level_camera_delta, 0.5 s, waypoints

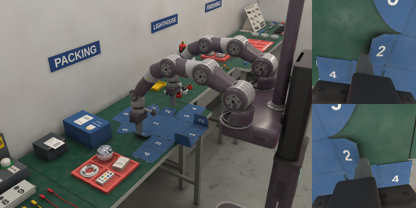R 79 857 1611, 0 100 0, 54 0 84, 0. L -116 857 1306, -1 100 -1, 54 1 84, 0. Base. Camera 911, -2 47 88, 100 3 0

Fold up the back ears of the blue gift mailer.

R500537499500500500500 L501538501500500500500 B500500500
